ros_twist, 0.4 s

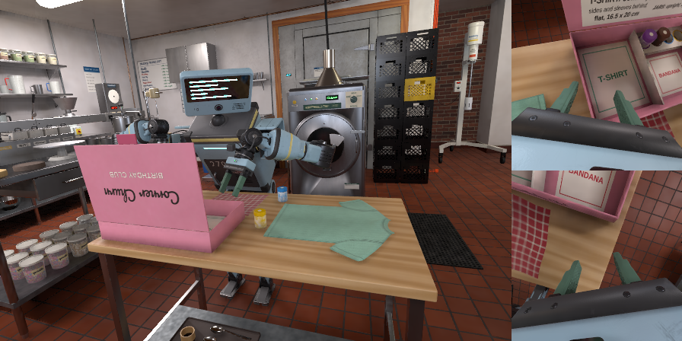R 421 -162 151, 17 11 -98, 54 -84 0, 60. L 587 253 136, 55 -25 -80, -42 -91 -1, 66. Base. Camera 1428 714 436, -90 -38 -24, -37 93 -7

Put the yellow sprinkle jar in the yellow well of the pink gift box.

right_twist: {linear: {x: 0.000, y: 0.000, z: 0.000}, angular: {x: 0.00, y: 0.00, z: 0.00}}
right_gripper: {position: 0.060}
left_twist: {linear: {x: -0.047, y: 0.111, z: -0.010}, angular: {x: -0.02, y: -0.06, z: 0.13}}
left_gripper: {position: 0.069}
cmd_vel: {linear: {x: 0.000, y: 0.000}, angular: {z: 0.000}}
